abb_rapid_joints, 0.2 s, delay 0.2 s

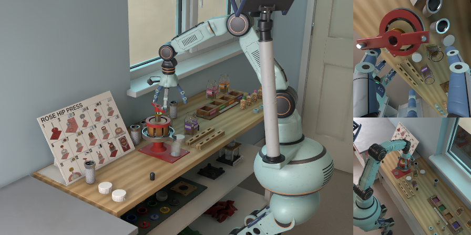R joints -17 18 94 -4 58 83, 466 140 218, 0 -1 -100, 44 -90 1, 142, tips 0 -80 148, 71 41 147, -71 41 147. Torso joints 240. Base. Camera -819 1816 1041, 55 -74 -39, -80 -60 1
MoveAbsJ [-17.0,18.2,94.5,-3.9,58.4,82.6], vmax, fine, tool0;
g_MoveTo 142.1;
Set_thumb [0.0,-80.1,147.6];
Set_index [71.3,41.2,147.0];
Set_middle [-71.3,41.2,146.9];
Set_torso [240.0];
Set_base [0.0,0.0,0.0];

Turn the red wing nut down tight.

MoveAbsJ [-18.4,28.0,78.0,-3.6,65.2,83.4], vmax, fine, tool0;
Set_thumb [0.0,-82.1,146.6];
Set_index [71.2,41.3,147.1];
Set_middle [-71.2,41.3,147.0];
